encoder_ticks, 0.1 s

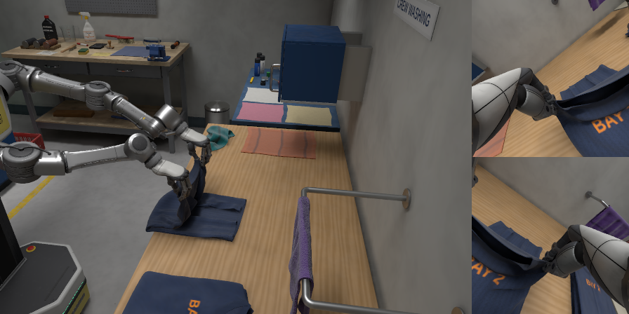R joints 74 23 -67 50 38 -55 60, 919 -118 973, 17 -2 -99, 98 -9 17, 0, tips 16 38 135, 25 52 135, 9 55 137, -11 52 132. L joints 80 18 -76 36 57 -40 43, 945 96 976, 18 -2 -98, -98 10 -18, 0, tips 16 -39 135, 25 -52 135, 9 -54 136, -11 -51 131. Torso joints 743. Base. Camera 1242 -1137 1749, -11 85 -51, 99 13 1
2890,2309,1287,2618,2475,1428,2732,0,16,38,135,25,52,135,9,55,137,-11,52,132,2960,2257,1180,2456,2698,1592,2539,0,16,-39,135,25,-52,135,9,-54,136,-11,-51,131,743,0,0,2048

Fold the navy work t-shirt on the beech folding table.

2890,2310,1288,2621,2475,1426,2733,0,21,76,117,19,33,125,5,41,129,-11,52,132,2960,2257,1180,2456,2698,1591,2539,0,21,-77,117,19,-33,125,6,-42,129,-11,-52,131,743,0,0,2048
